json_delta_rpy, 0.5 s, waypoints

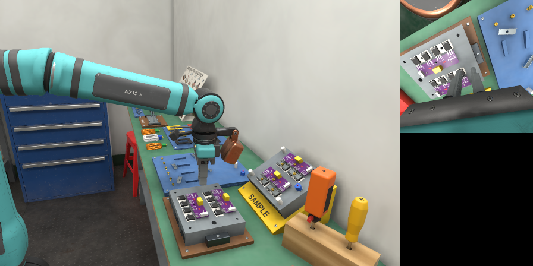R 445 -355 80, -1 0 -100, 80 60 0, 21. Base. Camera -185 -689 497, 82 45 -36, 49 -87 3

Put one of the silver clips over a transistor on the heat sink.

{"arm": {"position": {"x": 168.7, "y": 77.4, "z": -29.3}, "rotation": {"roll": 0.0, "pitch": -0.3, "yaw": -27.6}}, "base": {"forward": 0.1, "left": 0.1, "turn_left": 0.0}}
